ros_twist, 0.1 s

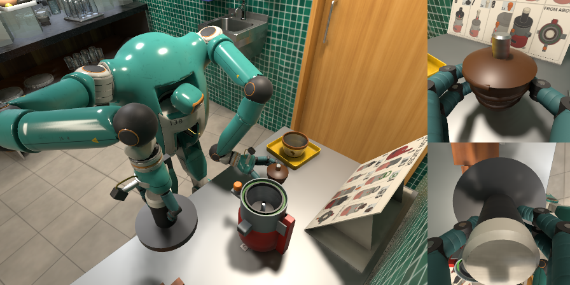R 476 -290 321, 0 1 -100, -99 -10 0, 43, tips 0 -30 145, 12 30 146, -12 30 146. L 450 169 60, 85 48 -23, 49 -87 0, 59, tips 0 39 145, 12 -40 147, -12 -35 146. Base. Camera 827 -401 802, -60 46 -65, 64 76 -6

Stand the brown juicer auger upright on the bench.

right_twist: {linear: {x: 0.000, y: 0.000, z: 0.000}, angular: {x: 0.00, y: 0.00, z: 0.00}}
right_gripper: {position: 0.028}
right_thumb: {thumb_x: 0.000, thumb_y: 0.000, thumb_z: 0.000}
right_index: {index_x: 0.000, index_y: 0.000, index_z: 0.000}
right_middle: {middle_x: 0.000, middle_y: 0.000, middle_z: 0.000}
left_twist: {linear: {x: -0.008, y: -0.003, z: -0.013}, angular: {x: 0.03, y: 0.02, z: -0.04}}
left_gripper: {position: 0.044}
left_thumb: {thumb_x: 0.000, thumb_y: 0.000, thumb_z: 0.000}
left_index: {index_x: 0.000, index_y: 0.000, index_z: 0.000}
left_middle: {middle_x: 0.000, middle_y: 0.000, middle_z: 0.000}
cmd_vel: {linear: {x: 0.000, y: 0.000}, angular: {z: 0.00}}
